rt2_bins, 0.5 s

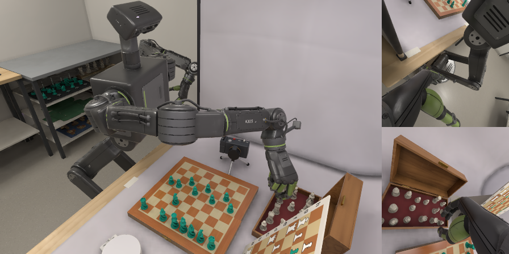R 587 -165 883, -17 2 -99, 72 -68 -14, 25, tips 15 27 124, 24 67 125, 7 67 125, -10 40 66, -21 39 60. L -15 347 855, -85 -20 -48, -49 63 60, 96, tips 15 12 123, 21 -106 124, 4 -106 125, -13 -107 122, -28 -104 102. Base. Camera 527 -740 1453, -30 78 -55, 94 35 -1

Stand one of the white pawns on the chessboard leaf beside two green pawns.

0 139 136 127 126 120 196 211 128 134 127 128 125 127 128 125 127 128 128 125 128 128 125 128 128 128 128 128 128 0 128 128 128 128 128 128 128 128 128 128 128 128 128 128 128 128 128 128
